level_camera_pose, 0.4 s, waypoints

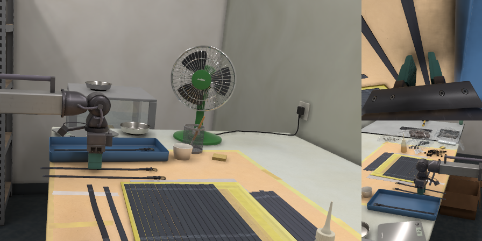R -225 400 1148, 0 100 0, -23 0 97, 26. Camera 1171, 2 21 98, 100 -10 0
R444600537500600500477500597026

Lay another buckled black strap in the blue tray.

R444602537500600500477500597026
